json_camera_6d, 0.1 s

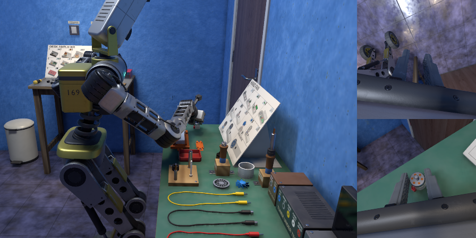R 97 14 1558, 28 34 90, 93 15 -34, 29. L -495 -150 1752, -2 94 33, 58 -26 77, 27. Base. Camera 570, 2 -94 -33
{"right": {"position": [0.097, 0.014, 1.558], "rotation": [0.247, -0.930, 0.274, 0.928, 0.145, -0.344], "gripper": 0.029}, "left": {"position": [-0.495, -0.150, 1.752], "rotation": [-0.817, -0.207, 0.538, 0.577, -0.262, 0.774], "gripper": 0.027}, "base": [0.000, 0.000, 0.000]}

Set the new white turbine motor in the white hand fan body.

{"right": {"position": [0.097, 0.015, 1.559], "rotation": [0.248, -0.929, 0.274, 0.927, 0.146, -0.345], "gripper": 0.025}, "left": {"position": [-0.495, -0.150, 1.753], "rotation": [-0.817, -0.207, 0.539, 0.577, -0.262, 0.774], "gripper": 0.027}, "base": [0.000, 0.000, 0.000]}
